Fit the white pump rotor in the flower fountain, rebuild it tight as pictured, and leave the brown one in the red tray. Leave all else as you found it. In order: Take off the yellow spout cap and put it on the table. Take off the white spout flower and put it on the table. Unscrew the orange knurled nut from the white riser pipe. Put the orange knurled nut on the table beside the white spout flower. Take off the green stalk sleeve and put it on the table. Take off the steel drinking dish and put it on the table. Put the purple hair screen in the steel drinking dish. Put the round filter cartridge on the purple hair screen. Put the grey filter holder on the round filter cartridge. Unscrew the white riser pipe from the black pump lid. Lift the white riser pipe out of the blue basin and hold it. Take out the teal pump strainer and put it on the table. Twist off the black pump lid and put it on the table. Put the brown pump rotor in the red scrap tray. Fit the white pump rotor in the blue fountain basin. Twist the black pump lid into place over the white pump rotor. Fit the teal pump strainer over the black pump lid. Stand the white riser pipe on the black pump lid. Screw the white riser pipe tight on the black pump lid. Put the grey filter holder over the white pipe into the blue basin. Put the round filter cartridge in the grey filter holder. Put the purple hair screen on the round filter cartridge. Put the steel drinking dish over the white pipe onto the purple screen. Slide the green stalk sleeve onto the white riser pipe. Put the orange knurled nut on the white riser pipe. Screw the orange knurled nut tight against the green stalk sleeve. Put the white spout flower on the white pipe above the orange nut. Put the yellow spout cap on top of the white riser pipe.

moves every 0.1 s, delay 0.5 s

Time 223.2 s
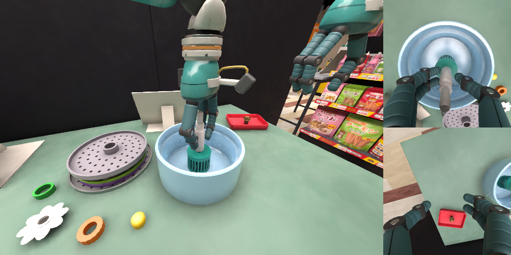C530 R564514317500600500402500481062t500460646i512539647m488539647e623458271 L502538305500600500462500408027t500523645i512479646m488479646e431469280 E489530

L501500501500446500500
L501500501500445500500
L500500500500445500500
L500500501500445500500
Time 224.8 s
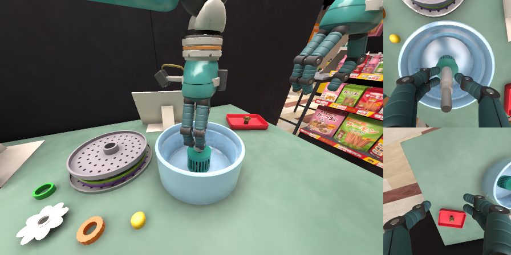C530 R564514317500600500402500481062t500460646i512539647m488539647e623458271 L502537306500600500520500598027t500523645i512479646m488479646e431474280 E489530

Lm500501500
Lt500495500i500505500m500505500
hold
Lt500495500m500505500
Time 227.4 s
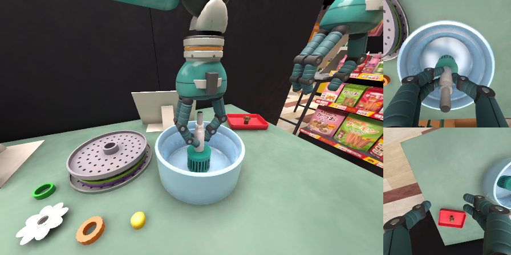C530 R564514317500600500402500481062t500460646i512539647m488539647e623458271 L502538305500600500597500523011t500515645i512487646m488487646e432471280 E489530

L499500499500554500500
L499500500500554500500
L499499500500555500500
L499499500500555500500
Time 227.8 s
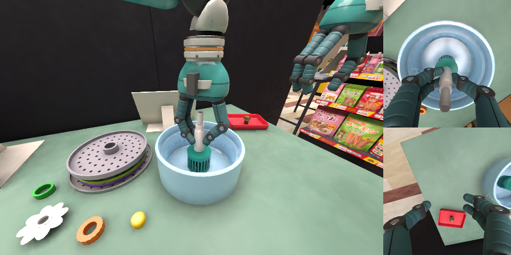C530 R564514317500600500402500481062t500460646i512539647m488539647e623458271 L502538305500600500582500443011t500515645i512487646m488487646e432470280 E489530

L499500500500554500500
L500500500500554500500
L500499500500554500500
L500499500500540500500
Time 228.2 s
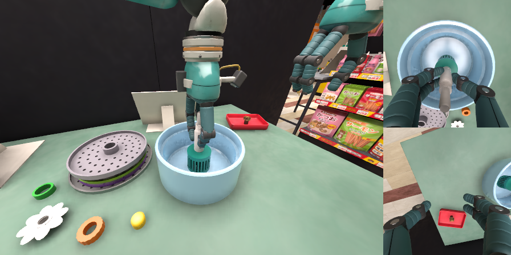C530 R564514317500600500402500481062t500460646i512539647m488539647e623458271 L502538305500600500513500401011t500515645i512487646m488487646e432469280 E489530

L500500500500518500500
hold
hold
L500499500500500500500t500483492i500514494m500514494
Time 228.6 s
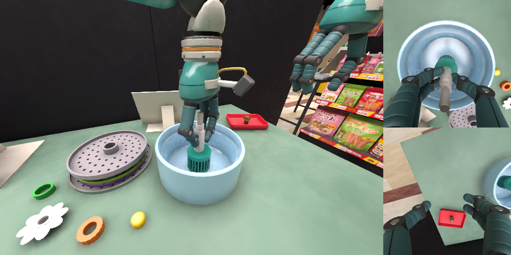C530 R564514317500600500402500481062t500460646i512539647m488539647e623458271 L502538305500600500436500424011t500515645i512487646m488487646e431469280 E489530

Lt500495498i500504499m500504499
Lt500501500i500499500m500499500
Lt500502500i500498500m500498500
Lt500503500i500497500m500497500
Lt500504500i500495500m500495500
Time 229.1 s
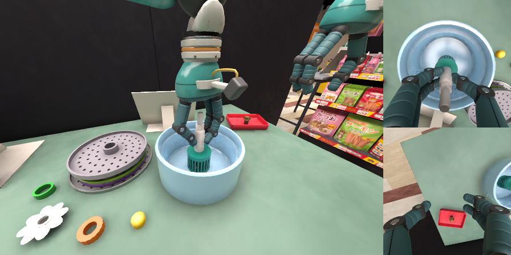C530 R564514317500600500402500481062t500460646i512539647m488539647e623458271 L501538305500600500418500443011t500515645i512486646m488487646e431468280 E489530

Lt500504500i500494500m500494500
Li500496500
Lm500498500
hold
L500500500500495500500
L501500500500475500500
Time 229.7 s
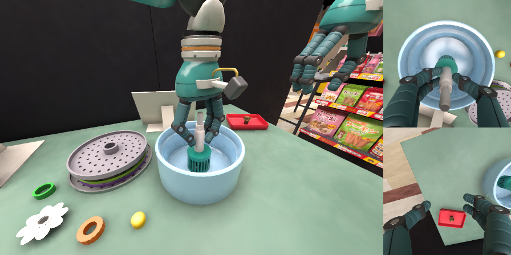C530 R564514317500600500402500481062t500460646i512539647m488539647e623458271 L501538305500600500418500443019t500519645i512483646m488483646e431468280 E489530

L501500499500455500500
L500501499500447500500
L500500500499446500500
L501500500499446499500
